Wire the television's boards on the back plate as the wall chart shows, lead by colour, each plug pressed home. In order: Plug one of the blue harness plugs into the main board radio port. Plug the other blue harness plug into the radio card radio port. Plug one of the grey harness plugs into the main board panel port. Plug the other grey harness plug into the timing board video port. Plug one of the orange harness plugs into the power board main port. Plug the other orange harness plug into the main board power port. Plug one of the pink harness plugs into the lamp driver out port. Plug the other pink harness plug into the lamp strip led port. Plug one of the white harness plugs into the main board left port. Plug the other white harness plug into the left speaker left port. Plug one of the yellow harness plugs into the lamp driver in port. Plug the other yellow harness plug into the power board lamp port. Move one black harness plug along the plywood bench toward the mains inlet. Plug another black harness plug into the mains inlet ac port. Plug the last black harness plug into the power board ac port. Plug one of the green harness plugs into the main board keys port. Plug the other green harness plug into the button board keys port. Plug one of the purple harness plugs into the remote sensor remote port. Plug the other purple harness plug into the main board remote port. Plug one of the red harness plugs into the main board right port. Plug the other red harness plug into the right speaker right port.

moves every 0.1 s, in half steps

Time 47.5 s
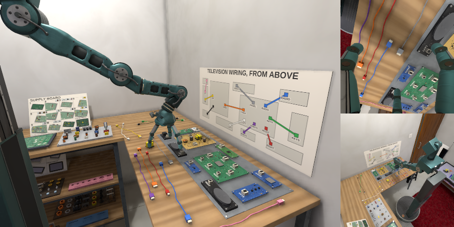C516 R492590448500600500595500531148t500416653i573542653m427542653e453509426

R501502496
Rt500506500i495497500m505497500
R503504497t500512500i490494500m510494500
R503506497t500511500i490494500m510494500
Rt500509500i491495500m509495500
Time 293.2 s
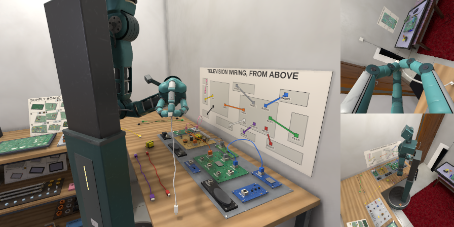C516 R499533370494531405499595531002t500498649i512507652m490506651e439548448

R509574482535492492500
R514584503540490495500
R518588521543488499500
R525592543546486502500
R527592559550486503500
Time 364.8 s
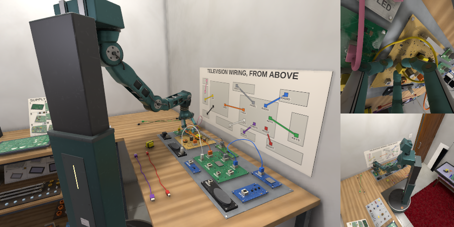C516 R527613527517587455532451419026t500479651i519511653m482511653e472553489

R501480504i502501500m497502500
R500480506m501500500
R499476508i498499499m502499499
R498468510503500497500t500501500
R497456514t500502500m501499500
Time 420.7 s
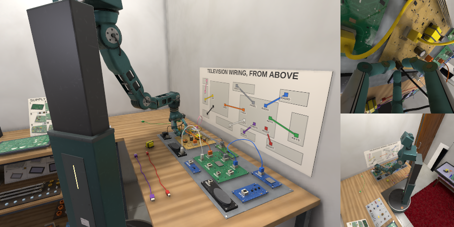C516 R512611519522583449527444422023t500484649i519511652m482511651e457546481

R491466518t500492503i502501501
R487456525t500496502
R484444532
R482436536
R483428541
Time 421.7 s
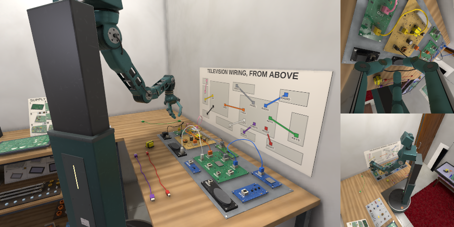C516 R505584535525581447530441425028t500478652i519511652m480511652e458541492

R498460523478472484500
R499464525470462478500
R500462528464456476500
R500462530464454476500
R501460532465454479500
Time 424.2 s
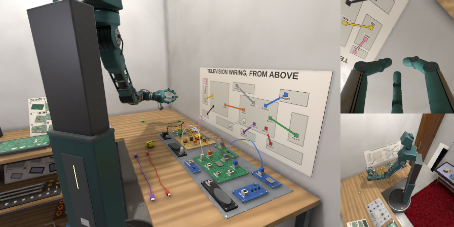C516 R507560575591513540459511590028t500478652i519511652m480511652e436542499

R497466531448470492500
R497468531446470491500
R495472532443470492500
R495474532443470492500
R495476532444470490500
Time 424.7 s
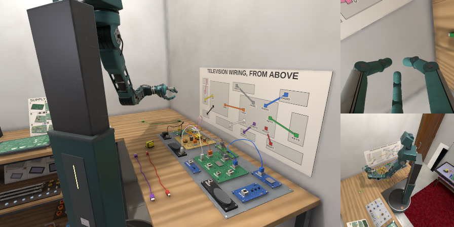C516 R506556585580532552440554559028t500478652i519511652m480511652e437544495

R495480530444472490500
R495482530442472489500
R495482532442470489500
R495480532442470489500
R495480530445472488500
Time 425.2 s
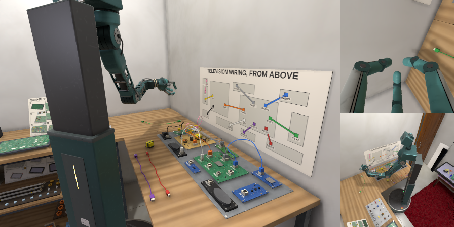C516 R505552594570552549438578507028t500478652i519511652m480511652e438543497

R495484526449472488500
R494484521457476489500
R496486516465482491500
R496490511473486492500
R496492505483490494500
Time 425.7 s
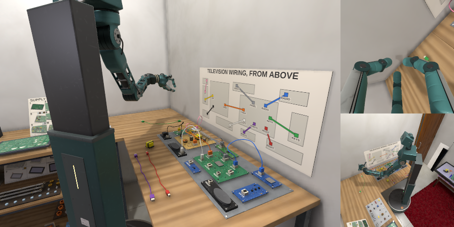C516 R504550600567562542446579470028t500478652i519511652m480511652e440539501

R496492499
hold
R498490493502500501500
hold
hold
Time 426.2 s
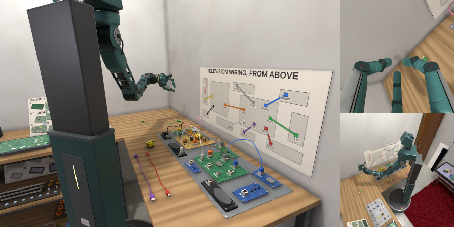C516 R504550600566562541447578468028t500478652i519511652m480511652e440539502

R498492495
R498498495e512476536
R498508495e512488536
R498522495e512500536
R498532495e512508536
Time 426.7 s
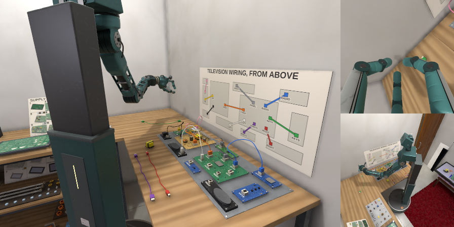C516 R504555601566562541447578468028t500478652i519511652m480511652e440542502

R498542495e513512535
R498550495e513514535
R498550495500500500500e513514535
R498544493e513514535
R498540493e513512535
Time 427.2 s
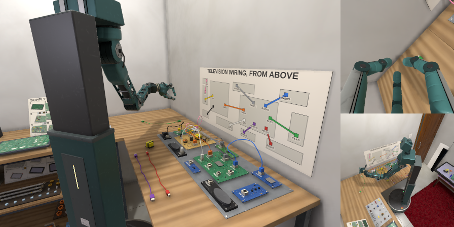C516 R504568601566562541447578468028t500478652i519511652m480511652e441554502

R498536493e513512535
R498538495e512512536
R498536495e512514536
R498540495e511514534
R498538495e511514534
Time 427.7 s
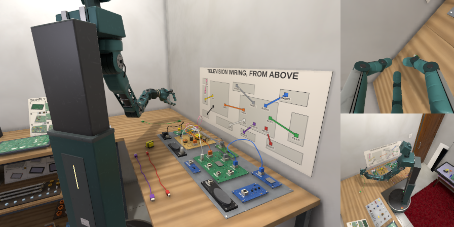C516 R504579601566562542447578468028t500478652i519511652m480511652e441564502

R498542493e511514534
R498540493e511514534
R498540493e512514532
R498536495e511514534
R498540495e512516532
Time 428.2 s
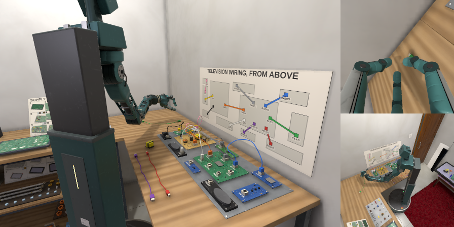C516 R504589601566562542447578468028t500478652i519511652m480511652e441575502

R498540495e510516531
R498542495e510516531
R498542495e510516531
R498542495e510518531
R498540493e511518529
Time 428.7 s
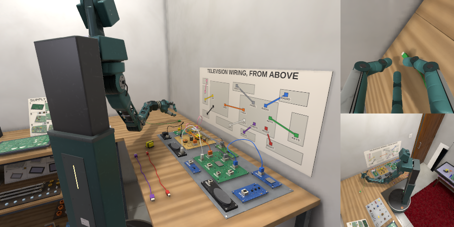C516 R504601601566562542447578468028t500478652i519511652m480511652e441586502

R498536493e511516529
R498528493e510514531
R498516495e510504531
hold
hold
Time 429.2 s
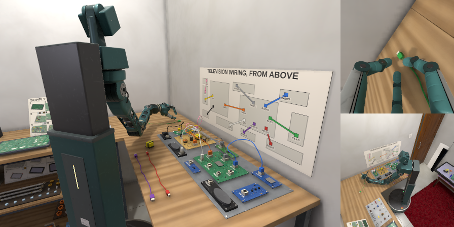C516 R504606601566562542447578468028t500478652i519511652m480511652e441595503

hold
hold
hold
R508512501498500499500
R518522509
R527530514
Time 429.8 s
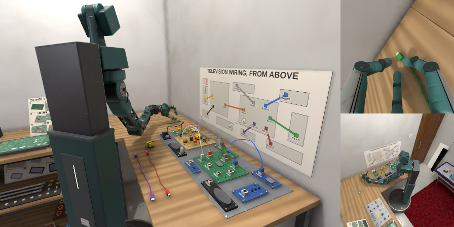C516 R506609602566563541447578467028t500478652i519511652m480511652e442593504

R531530515500502500500
R530524511
R525512507503500499500
R517504500
R510496497
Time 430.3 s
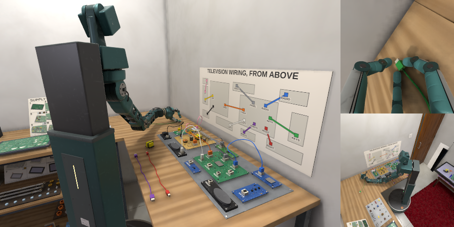C516 R514616607567563540447578467028t500478652i519511652m480511652e446588509

R504488495
hold
hold
Rt500502501i499499501m501500501
Rt500504501i497498501m502499501
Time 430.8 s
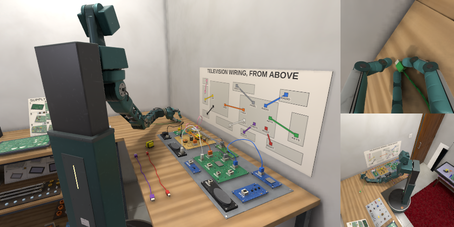C516 R514617607567563540447578467026t500479652i518510652m482510652e447586510

Rt500505500i497498500m502499501
Rt500506500i496498500m503498501
Rt500506500i501500500m499501501
Rt500505500
Rt500506500i501500500
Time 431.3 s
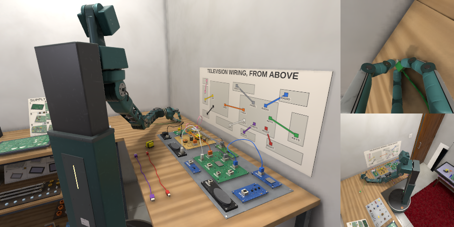C516 R514617607566563540447578466016t500487653i516509652m485509652e447586510

Rt500506500
Rt500506500
Rt500503498i498499499m502499499
Rt500510493i486492493m513492493
Rt500519487i474485483m525485483
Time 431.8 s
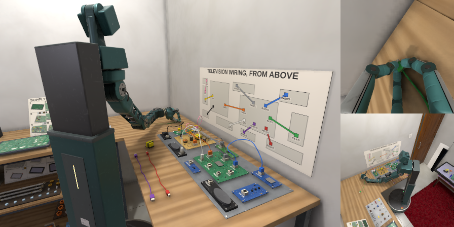C516 R514617607566563540447578466009t500495651i515508652m486508651e447586510

Rt500523483i467481474m533481474
Rt500519486i467481474
hold
Ri468482473
Rt500517488i467482473m532482474
Rt500496502
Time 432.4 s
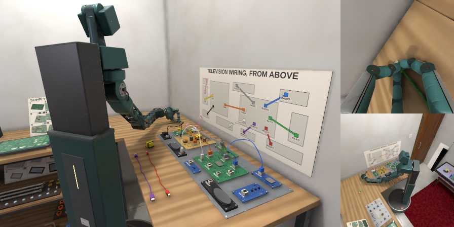C516 R515617607567563540447578467004t500500648i513508651m487508651e447586510

Rt500493504
Rt500491505
Rt500492505
Rt500496502
Rt500503498
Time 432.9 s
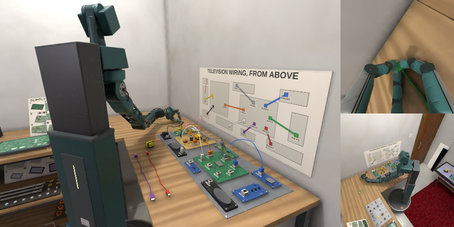C516 R514617607567563540447578467010t500490653i513508651m487507651e447587510

hold
hold
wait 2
R497476490
R497470490e512454530
R498458493e512442532
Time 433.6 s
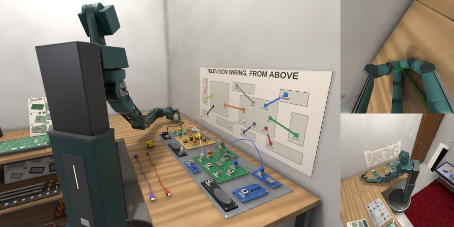C516 R514617607566563540446577466008t500493651i513508651m487508651e447586510

R498442493e512430532
R497432490e512426532
R497424490507500498500e511422529
R496416492e511420529
R498416493e512418532
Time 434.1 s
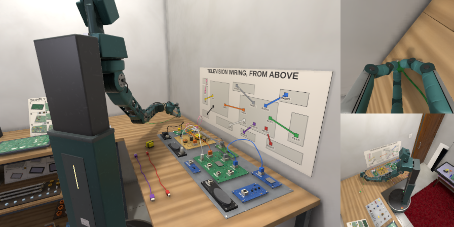C516 R514604607566563540447578467008t500493651i513508651m487508651e446577510

R498422493e512418532
R496428492507502498500e512418532
R496428492e512418532
R498430493e511418534
R498430493e514420533
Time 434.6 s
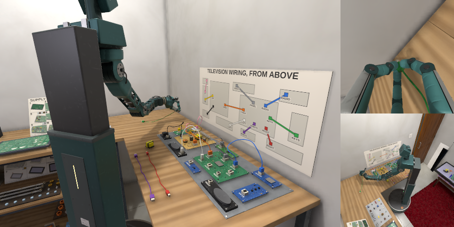C516 R515593607567563540446578467008t500493651i513508651m487508651e446566510

R498426493e514420533
R498424493508500496500e514420533
R498424493e513418535
R498422493e513416535
R498418495e513414535
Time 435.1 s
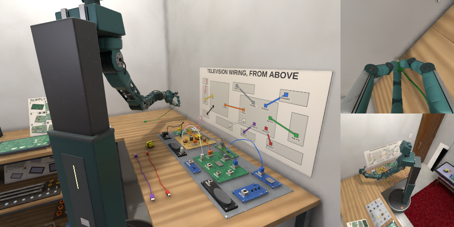C516 R515582607567562540447578467008t500493651i513508651m487508651e446555509

R498416495e513414535
R498416495e513416535
R498420495e513416535
R498422495510500497500e514416537
R498416495e515414535
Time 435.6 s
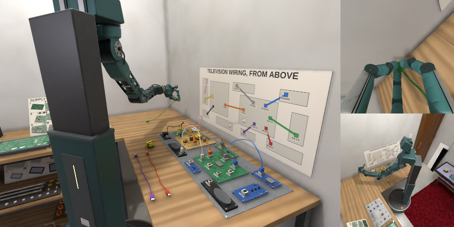C516 R514571607567563540447578467008t500493651i513508651m487508651e446544509

R498412493e515414535
R498410493e514412537
R498412493e513410539
R499416496511502498500e515408540
R499426496e515414542
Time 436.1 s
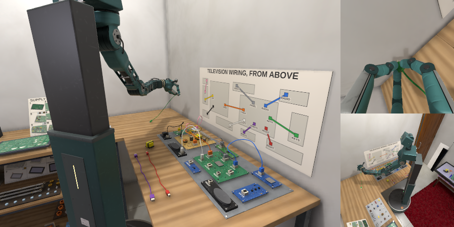C516 R515560607567563540446578467008t500493651i513508651m487508651e446532509

R498436495e515428540
R498446495
hold
hold
hold
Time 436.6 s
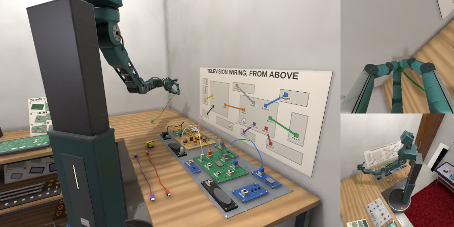C516 R514559607567563540446578467008t500493651i513508651m487508651e446529509

hold
hold
R488442493511502493500
R476432491510502491500
R461422486511504487500
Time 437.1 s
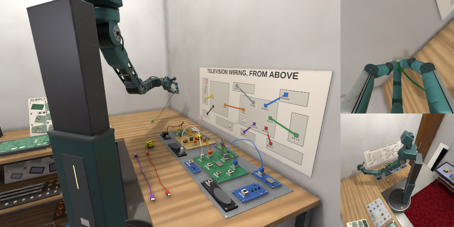C516 R512556606569561540448579467008t500493651i513508651m487508651e445530508

R450412480513508483500
R434406471511512481500
R423400465512516479500
R420402458512518479500
R419406449512520479500
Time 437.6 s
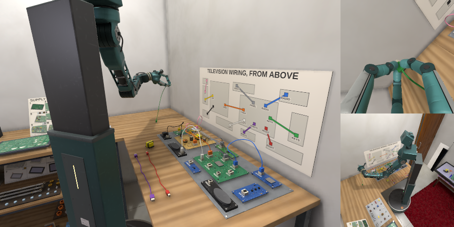C516 R495538598582547533459588476008t500493651i513508651m487507651e434535505

R423412438511524481500
R428418429509526482500
R434424418507528481500
R441430410506530483500
R448442402504532484500
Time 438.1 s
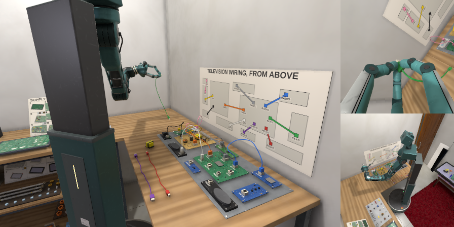C516 R479519579593532515469595491008t500493651i513508651m487507651e424538501

R454452398500534483500
R461458392497538484500
R464464389497538486500
R470470385498538487500
R477474383498538489500
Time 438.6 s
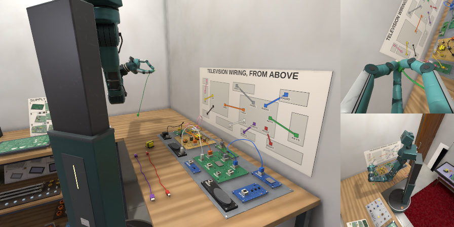C516 R470509550597521485479598498008t500493651i513508651m487507651e420541495

R484478381497538490500
R491482380498536493500
R500488379498534495500
R511490378497534497500
R519494379499534497500
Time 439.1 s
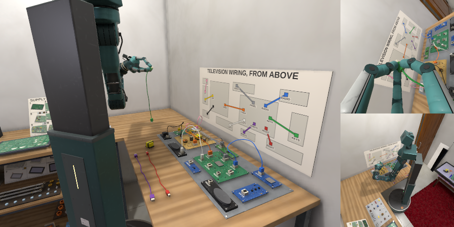C516 R471505519589517457483598503008t500493651i513508651m487507651e423547484

R525496379499536497500
R530498383498536499500
R530498388498534499500
R528500401498530499500
R521500418500526500500
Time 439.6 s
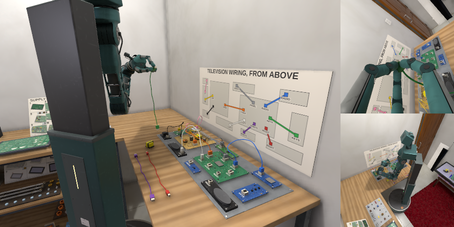C516 R478505491573517434484598507008t500493651i513508651m487507651e429551472

R514500439500520500500
R508500456500512500500
R503502475498506499500
hold
hold
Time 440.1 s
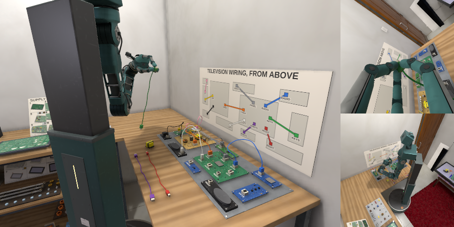C516 R480505483568517428484598508008t500493651i513508651m487507651e431552468

hold
hold
hold
R493502495
hold
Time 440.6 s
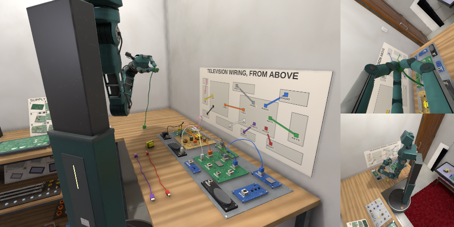C516 R480505483568517428484598508008t500493651i513508651m487507651e431552468

hold
hold
hold
B499500498
B492500489
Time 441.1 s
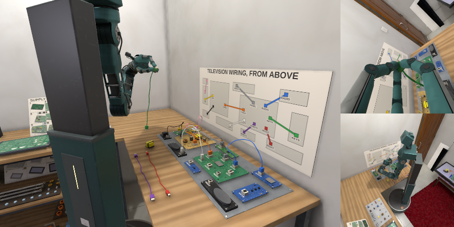C516 R480505483567517428484598508008t500493651i513508651m487507651e431552468

B480500474
B468501457
R494500483503500499500 B458502442
B450503432
R495500490 B446503428
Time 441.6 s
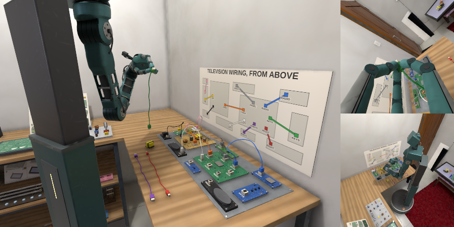C516 R479505454553517417486598511008t500493651i513508651m487507651e428552451

B446503427
B448503430
B454503437
B463502450
B474501466
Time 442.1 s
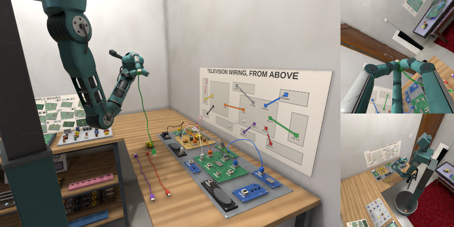C516 R470504420534517408489598514008t500493651i513508651m487507651e420552427

B486500483
R500504511 B496500486
B505500482
R499502502 B513500471
B519500457
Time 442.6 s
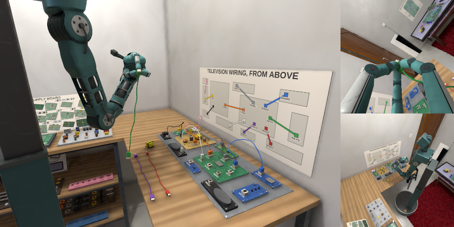C516 R472505417528517405490598515008t500493651i513508651m487507651e421552425

B524499445
B528499433
B532499424
B534499417
R497502497 B535499411
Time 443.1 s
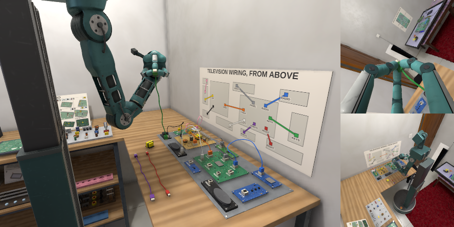C516 R489505408505517402494598516008t500493651i513508651m487507651e439552427

B534499410
B533499411
B531499416
B528499425
B524499436
